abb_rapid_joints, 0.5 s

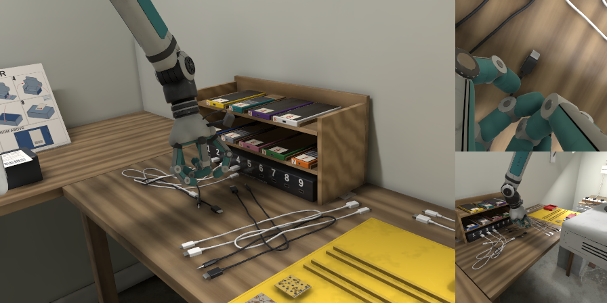R joints -14 40 110 149 -38 60, 545 42 64, 2 -33 -95, -94 30 -13, 33, tips 0 -30 133, -20 7 93, 18 24 133, 13 1 121, 11 -8 120. Torso joints 722. Base. Camera 159 -779 459, 45 82 -34, 86 -50 -7
MoveAbsJ [-14.4,40.0,109.8,148.7,-38.0,59.5], vmax, fine, tool0;
g_MoveTo 32.6;
Set_thumb [0.0,-29.9,132.7];
Set_index [-20.0,6.7,93.1];
Set_middle [17.8,24.4,132.9];
Set_ring [12.7,1.3,120.6];
Set_little [10.6,-8.4,119.9];
Set_torso [722.0];
Set_base [0.0,0.0,0.0];

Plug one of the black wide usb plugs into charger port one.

MoveAbsJ [-18.3,45.3,108.2,136.3,-40.7,74.7], vmax, fine, tool0;
g_MoveTo 36.0;
Set_thumb [0.0,-30.4,132.3];
Set_index [-20.1,6.8,93.3];
Set_middle [17.5,23.7,132.6];
Set_ring [10.6,-14.8,102.6];
Set_little [18.1,5.5,101.8];
Set_base [0.2,0.0,0.0];
